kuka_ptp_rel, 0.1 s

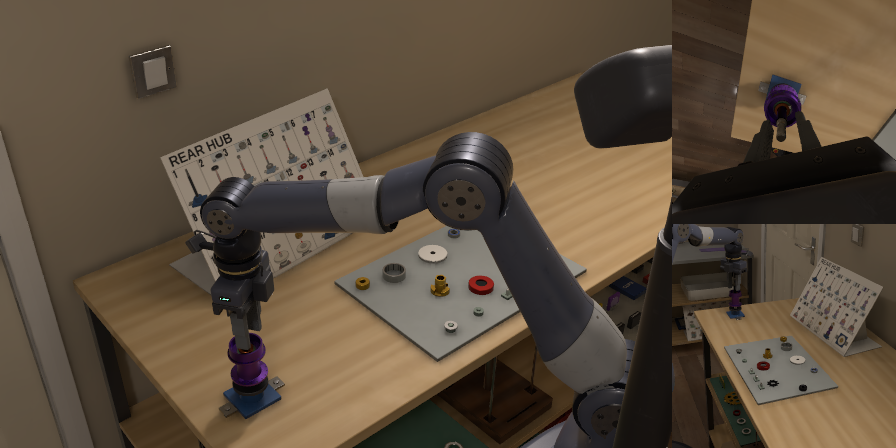R joints -35 41 59 0 80 0, 503 313 142, -1 0 -100, 58 -81 0, 34. Torso joints 426. Base. Camera -348 741 938, 69 -49 -54, -60 -80 -4

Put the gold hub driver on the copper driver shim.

PTP_REL {A1 0.94, A2 -3.03, A3 3.42, A4 -0.01, A5 -0.40, A6 0.55}
